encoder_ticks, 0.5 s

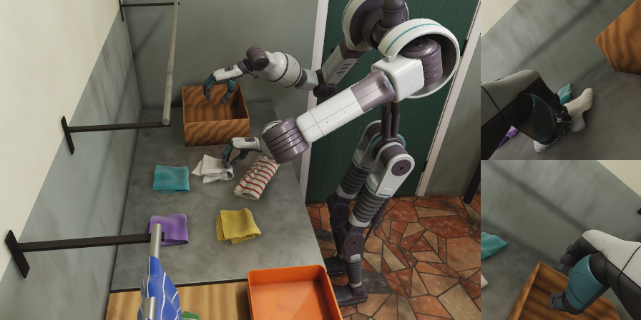R joints 14 32 -6 127 15 -71 24, 622 -284 1026, 34 0 -94, 94 0 34, 44, tips 21 26 153, 30 90 155, 6 91 154. L joints 77 17 -124 106 -9 -96 121, 591 -53 838, 56 7 -83, -83 -1 -56, 0, tips 17 -45 153, 34 -61 155, 5 -64 155. Torso joints 566. Base. Camera 666 1351 1913, -7 -79 -60, -100 10 -1
2206,2415,1977,3489,2223,1235,2327,44,21,26,153,30,90,155,6,91,154,2919,2239,638,3249,1948,961,3420,0,17,-45,153,34,-61,155,5,-64,155,566,0,0,2048

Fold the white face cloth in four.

2206,2415,1977,3489,2223,1236,2327,44,21,26,153,30,91,154,5,91,155,2955,2276,670,3268,1979,1043,3413,0,24,-71,144,29,-46,148,6,-55,150,566,0,0,2048
